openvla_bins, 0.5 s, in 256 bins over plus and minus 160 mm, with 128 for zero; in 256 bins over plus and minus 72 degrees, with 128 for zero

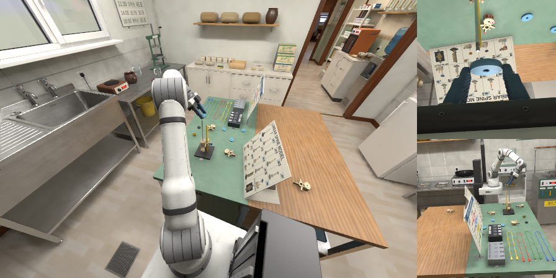R -34 -148 835, 58 69 44, 25 -67 70, 44. Base. Head -68 43. Camera 777, 0 -74 -68

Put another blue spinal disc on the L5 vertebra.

125 133 125 128 130 130 80 128 128 128 128 128
